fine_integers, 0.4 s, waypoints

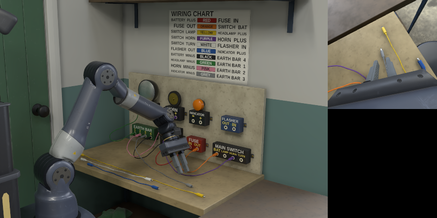R 496 -216 837, -10 -53 -84, -98 18 0, 22. Base. Camera -749 -1180 1432, 74 63 -22, 65 -76 0
49576,-21641,83744,17027,-20387,5028,2191,0,0,0

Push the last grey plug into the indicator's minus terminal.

49543,-22590,83633,16698,-20582,4964,2191,-2,-1,-3
